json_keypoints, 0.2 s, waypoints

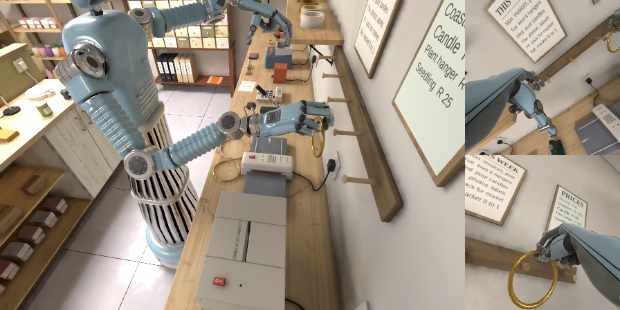R 718 -223 1333, 80 19 -57, 60 -25 76, 0, tips 16 83 125, 26 91 127, 7 91 127, -10 64 58, -22 63 51. L 545 139 1415, 0 0 -100, -100 0 0, 108, tips 16 -23 126, 26 -155 127, 7 -155 127, -9 -63 72, -21 -61 63. Camera 588 -759 1726, -15 70 -70, 98 17 -5
{"right": {"points": [622.5, -245.4, 1402.0, 712.4, -220.4, 1325.9, 724.5, -225.4, 1341.1], "thumb": [16.3, 83.2, 125.1], "index": [25.8, 91.2, 126.7], "middle": [6.9, 91.1, 126.8], "ring": [-9.8, 63.7, 58.0], "little": [-22.2, 62.6, 50.8]}, "left": {"points": [544.8, 139.2, 1534.9, 480.8, 139.2, 1415.0, 608.8, 139.1, 1414.9], "thumb": [16.1, -22.6, 126.3], "index": [25.8, -155.2, 127.3], "middle": [6.5, -155.1, 127.3], "ring": [-9.2, -62.9, 71.7], "little": [-20.7, -60.6, 63.2]}}

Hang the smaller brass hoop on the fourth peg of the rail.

{"right": {"points": [623.0, -245.7, 1401.1, 712.7, -220.7, 1324.7, 725.1, -225.8, 1340.3], "thumb": [16.3, 85.2, 124.1], "index": [24.8, 89.6, 126.2], "middle": [6.9, 89.1, 125.8], "ring": [-10.3, 64.6, 57.8], "little": [-21.4, 62.3, 50.9]}, "left": {"points": [544.5, 139.1, 1535.0, 480.5, 139.1, 1415.0, 608.5, 139.1, 1415.1], "thumb": [16.1, -23.1, 125.7], "index": [25.9, -155.2, 127.3], "ring": [-9.2, -62.7, 71.8], "little": [-20.0, -60.6, 62.9]}}
